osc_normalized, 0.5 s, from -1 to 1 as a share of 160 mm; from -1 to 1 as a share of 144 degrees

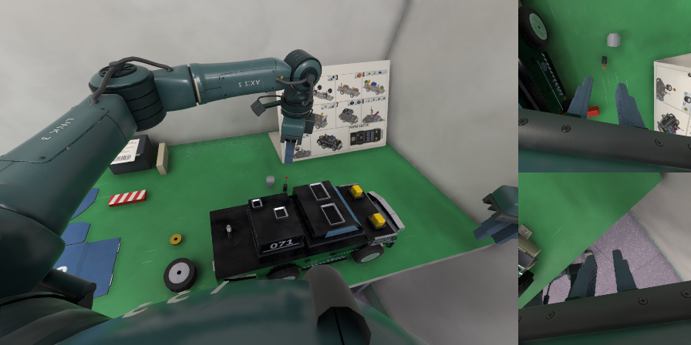R 433 -381 114, 1 -1 -100, 0 -100 1, 23. L 533 57 152, 0 0 -100, 100 7 0, 32. Base. Head 16 46. Camera 107 22 511, 67 19 -72, 27 -96 0

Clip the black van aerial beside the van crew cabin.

[0.000, 0.000, 0.000, 0.000, 0.000, 0.000, 0.58, 0.001, -0.004, -0.378, 0.000, 0.000, 0.000, 0.41, 0.000, 0.000, 0.000, 0.000, 0.000]
